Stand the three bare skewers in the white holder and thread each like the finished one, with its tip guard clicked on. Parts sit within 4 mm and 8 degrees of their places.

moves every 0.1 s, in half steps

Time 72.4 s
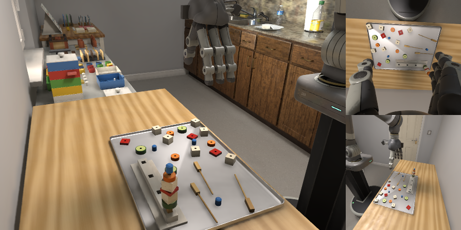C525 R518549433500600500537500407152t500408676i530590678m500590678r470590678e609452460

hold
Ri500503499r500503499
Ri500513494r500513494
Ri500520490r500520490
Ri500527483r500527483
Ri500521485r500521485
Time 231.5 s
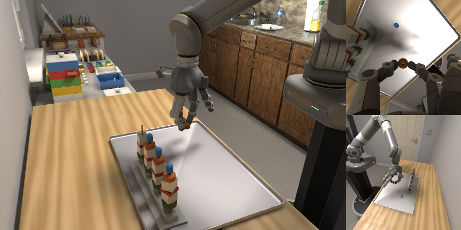C525 R507594441500600500557500582023t500475676i530614666m500521678r470615665e587478407

R423446446500544500500
R425446446498544501500r500501499
R425448448498544501500r500497502
R423448448498544501500
R426452450499542502500
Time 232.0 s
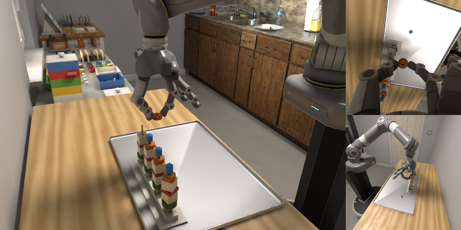C525 R486579427500600500586499551023t500475676i530614666m500521678r470614665e580489401

R441474459501534502500
R460498472498522501500
R479506486498512501500
hold
hold
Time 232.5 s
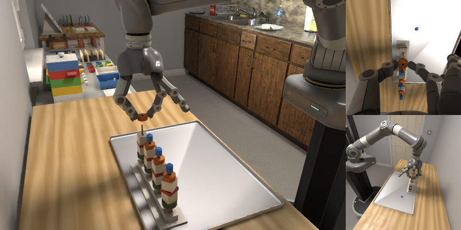C525 R478578421500600501593499538023t500475676i530614666m500521678r470614666e574496400

hold
R495514512
R493528519
R494530514e490518495
R499526502
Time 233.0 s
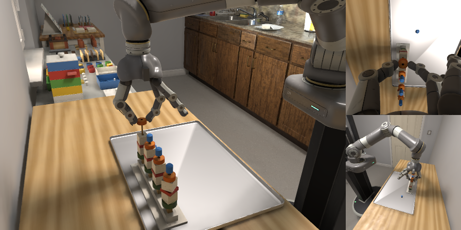C525 R477583424500600500593500538023t500475676i530614666m500521678r470614666e572498400

R502534499
R500540500t500502499m500497499
R498534501t500501500m500499500
R500522500t500499500m500501500
R501510502t500498500m500502500
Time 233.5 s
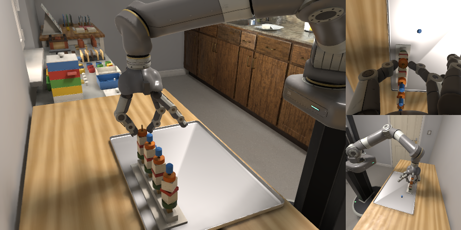C525 R477592424500600500593500538025t500474676i530614666m500523678r470614666e570502398

Rt500496500m500503500
R500500500t500495500m500504500
Rt500497500i500504497m500504500r500504497
Ri500507494r500507495
R501484502i500508493r500508493
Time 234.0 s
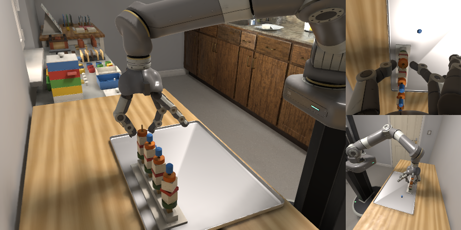C525 R477591424500600500593500538034t500470676i530618662m500527678r470619662e570502398

R502458506i500507494r500506495
R507456529r500504496
R515478562500502500500t500501500i500503497m500498500r500503497
R519504582498506501500t500502499i500501499m500497499
R521522588500506500500t500503499i500497503m500495499r500497503
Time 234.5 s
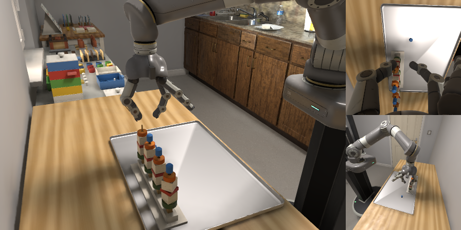C525 R481586438499600500594501535031t500471676i530624657m500525678r470624657e571496402

R518542578t500504500i500501500m500497500r500501500
R514564560500502500500t500502499i500499501m500497499r500499501
R510580539t500502500i500496503m500497499r500496503
R503588518502502499500i500501499m500498500r500501499e474550489
R501582504t500501500i500498501m500498500r500498501e479550486
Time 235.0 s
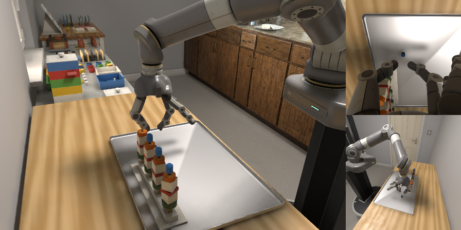C525 R483606450500600500594500534024t500474675i530622659m500521677r470622659e564502404

R500564500t500501500i500496503m500498500r500496503e484538490
R502538501i500502498m500499500r500502498e492522494
R502514501t500501500i500500501m500498500r500500501e497508497
Ri500505496m500503501r500505496
Rt500500501m500503501
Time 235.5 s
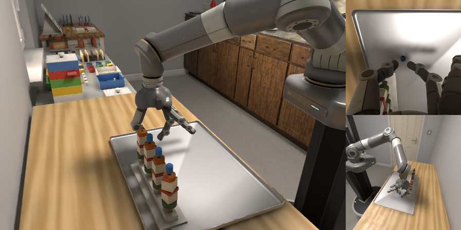C525 R484613450500600500594500534022t500475675i530623659m500521678r470623659e562508402

hold
R500512500r500504496
R500530500
R500534500
R500528500t500501500m500499500r500503497
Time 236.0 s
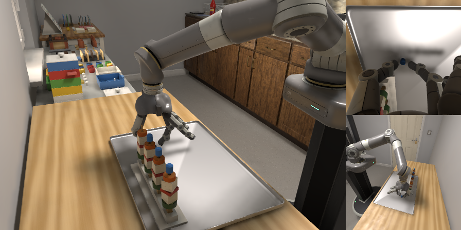C525 R484619450500600500594500534024t500475676i530625657m500522678r470621660e561510402

R500520500t500506500m500495500
R500516500
R500512500t500506500m500495500
Rt500506500m500495500
Rt500506500m500498500
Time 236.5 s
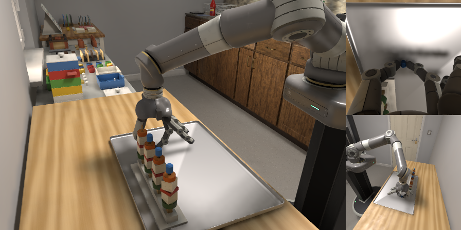C525 R483622450500600500594500534013t500481676i530625657m500517679r470620661e560512402

Rt500503499i500499501m500496498
Rt500505497i500493506m500491496r500500499
R502484501m500489496r500495504
R502454501t500506498i500492506r500493505
R500422500i500492506r500494504
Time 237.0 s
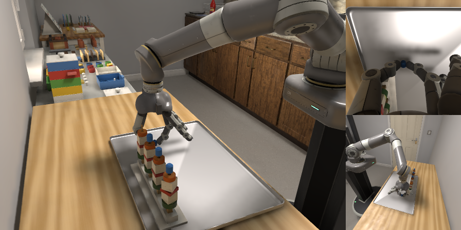C525 R484615450500600500594500534011t500482676i530616664m500516678r470610669e561509402

R499402498i500492506r500497502
R499394496i500492505
R498394492t500506498i500492505r500502498e526452511
R493406471499498498500i500492505e526466504
R488424441i500492505r500503498
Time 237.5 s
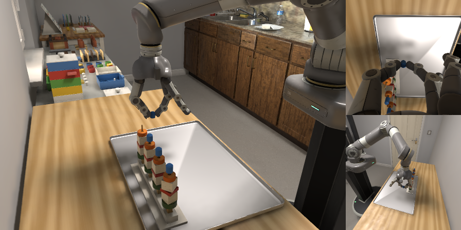C525 R483587445500600500594500534011t500482676i530604672m500516678r470603673e569496404

R484444419500496500500i500492504
R480462408500494500500
R481474412
R486482427499496498500i500496501
R492488454
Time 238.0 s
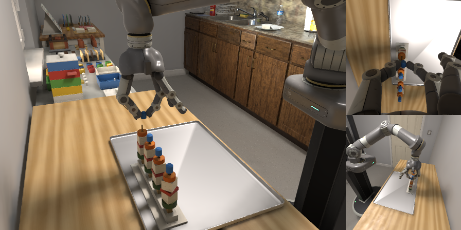C525 R478578423500600500592499538011t500482676i530595676m500516678r470605672e573496401

R497494482
hold
hold
R498514507t500508497i500503499m500487495r500504497
R495526512t500516493i500506498m500476489r500506496
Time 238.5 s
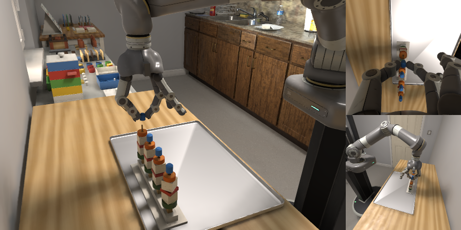C525 R478580423500600500592500538011t500482676i530596675m500516678r470605672e573496400

R494526508t500523489m500465481
R497518503t500524488i500501500m500464480r500504497
R500514500t500523489i500497501
R500516500i500496502r500501499
R501516502
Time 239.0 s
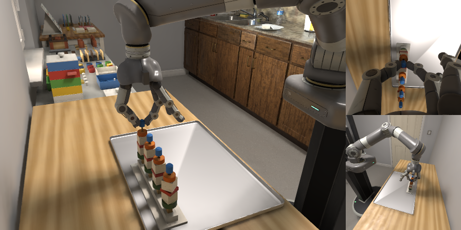C525 R477585424500600500592500538009t500483675i530596676m500516678r470604673e571499400

R501514502
R502514499
R500514500
R500510500
hold
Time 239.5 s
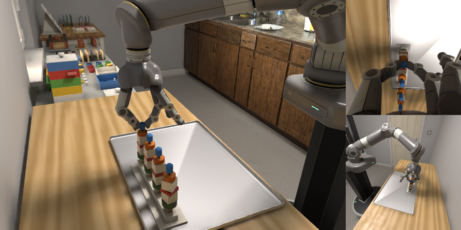C525 R477587424500600500592500538009t500483675i530596676m500516677r470604673e571500399

hold
R502504499t500512495m500481492r500502499
R502500499t500501500m500499500r500501500
Rt500498500m500501500
Rt500497500m500502500
